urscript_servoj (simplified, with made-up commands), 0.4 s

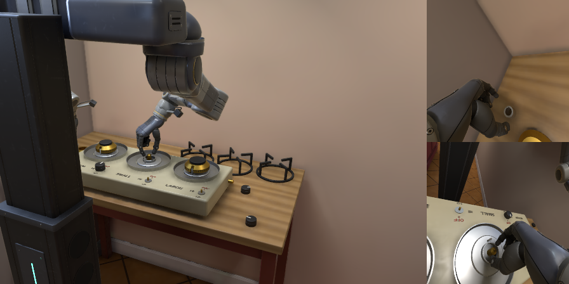R joints -8 63 -73 39 97 -85 -102, 445 93 118, 0 0 -100, -79 61 0, 13, tips 15 27 124, 15 67 126, 6 43 74, -10 40 66, -21 39 59. L joints 61 60 -87 46 34 -45 56, 562 567 66, 0 0 -100, -64 -77 0, 39, tips 15 -9 124, 15 -84 126, 6 -44 74, -10 -40 66, -22 -40 59. Torso joints 694. Base. Camera -564 -544 637, 87 32 -37, 36 -93 3
right: servoj([-0.1410, 1.0994, -1.2695, 0.6794, 1.6892, -1.4835, -1.7766])
right: rq_move(220)
right: set_thumb([0.015, 0.027, 0.124])
right: set_index([0.015, 0.067, 0.126])
right: set_middle([0.006, 0.043, 0.074])
right: set_ring([-0.010, 0.040, 0.066])
right: set_little([-0.021, 0.039, 0.059])
left: servoj([1.0605, 1.0443, -1.5175, 0.7974, 0.5854, -0.7895, 0.9787])
left: rq_move(151)
left: set_thumb([0.015, -0.009, 0.124])
left: set_index([0.015, -0.084, 0.126])
left: set_middle([0.006, -0.044, 0.074])
left: set_ring([-0.010, -0.040, 0.066])
left: set_little([-0.022, -0.040, 0.059])
set_torso([0.694])
set_base([0.000, 0.000, 0.0000])

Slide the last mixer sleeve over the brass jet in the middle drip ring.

right: servoj([-0.2306, 1.1232, -1.2595, 0.5323, 1.6975, -1.5551, -1.9491])
right: rq_move(219)
right: set_index([0.015, 0.066, 0.126])
right: set_middle([0.007, 0.044, 0.073])
right: set_ring([-0.010, 0.040, 0.065])
left: servoj([1.0608, 1.0444, -1.5177, 0.7991, 0.5848, -0.7909, 0.9796])
set_base([0.000, 0.000, -0.0001])
